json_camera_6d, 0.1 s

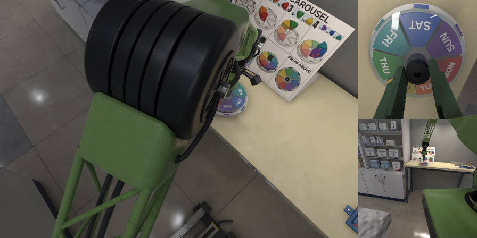R 177 -105 862, 4 44 90, -40 83 -39, 30. Base. Camera 1596, -3 -44 -90
{"arm": {"position": [0.177, -0.105, 0.862], "rotation": [0.915, 0.345, -0.208, -0.401, 0.827, -0.394], "gripper": 0.030}, "base": [0.000, 0.000, 0.000]}

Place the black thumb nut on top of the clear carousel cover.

{"arm": {"position": [0.178, -0.105, 0.863], "rotation": [0.717, 0.613, -0.333, -0.696, 0.654, -0.296], "gripper": 0.000}, "base": [0.000, 0.000, 0.000]}
